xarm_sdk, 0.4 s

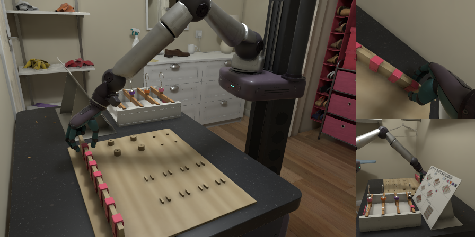R 720 165 806, 0 0 -100, 98 22 0, 35, tips 15 22 124, 24 71 125, 6 71 126, -10 41 66, -21 39 59. Base. Camera 649 987 1223, -27 -89 -37, -96 28 3
arm.set_servo_cartesian([720.5, 164.8, 805.5, 180.0, -0.1, 102.6])
arm.set_gripper_position(307)
arm.move_thumb(14.6, 21.7, 124.5)
arm.move_index(23.8, 71.3, 125.2)
arm.move_middle(6.0, 71.5, 125.7)
arm.move_ring(-10.1, 40.6, 65.5)
arm.move_little(-21.1, 39.1, 59.4)
base.move(0.0, 0.0, 0.0)

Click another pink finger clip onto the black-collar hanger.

arm.set_servo_cartesian([720.7, 164.9, 805.6, 179.9, -0.1, 102.5])
arm.set_gripper_position(188)
arm.move_thumb(14.7, 29.3, 124.5)
arm.move_index(23.8, 64.4, 125.2)
arm.move_middle(6.0, 62.8, 125.8)
arm.move_ring(-10.2, 40.6, 65.6)
arm.move_little(-21.6, 39.1, 59.4)
